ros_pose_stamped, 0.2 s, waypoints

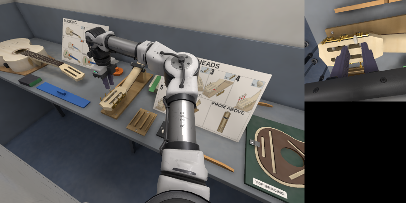R 639 468 984, 0 0 -100, 100 6 0, 23. Camera 242 37 1416, 63 31 -71, 45 -90 0
pose: {position: {x: 0.6387, y: 0.4676, z: 0.9842}, orientation: {x: -0.687, y: -0.727, z: -0.001, w: 0.000}}
gripper: {position: 0.0235}

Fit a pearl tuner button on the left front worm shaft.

pose: {position: {x: 0.6293, y: 0.4125, z: 0.9842}, orientation: {x: -0.586, y: -0.810, z: -0.001, w: 0.001}}
